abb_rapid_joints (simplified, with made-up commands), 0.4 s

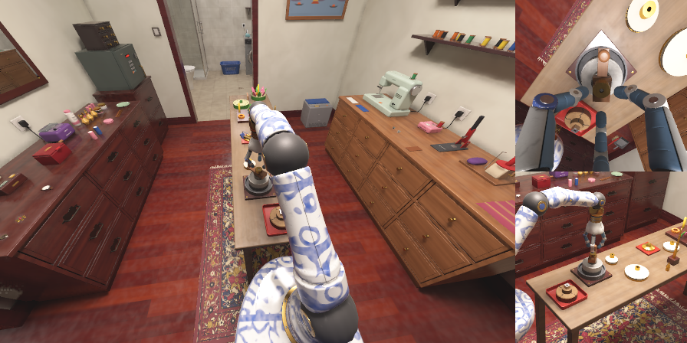R joints -23 41 -16 67 11 74 76, 583 133 972, 0 0 -100, 36 -93 0, 44, tips 0 -30 147, 26 15 146, -26 15 147. Torso joints 478. Base. Head -1 46. Camera -11 150 1508, 71 -1 -70, -2 -100 0
MoveAbsJ [-22.8,41.3,-16.1,67.4,10.9,74.0,76.0], v10, fine, tool0;
g_MoveTo 44.2;
Set_thumb [0.0,-29.7,146.7];
Set_index [26.0,15.3,146.5];
Set_middle [-26.5,15.0,146.6];
Set_torso [478.3];
Set_base [0.0,0.0,0.0];
Set_head [-1.1,46.0];

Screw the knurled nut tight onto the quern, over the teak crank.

MoveAbsJ [-22.7,41.5,-16.0,67.5,11.0,73.6,75.7], v10, fine, tool0;
g_MoveTo 43.2;
Set_thumb [0.0,-29.3,146.8];
Set_index [25.6,15.2,146.5];
Set_middle [-26.2,14.8,146.7];
Set_base [-0.1,0.0,0.0];
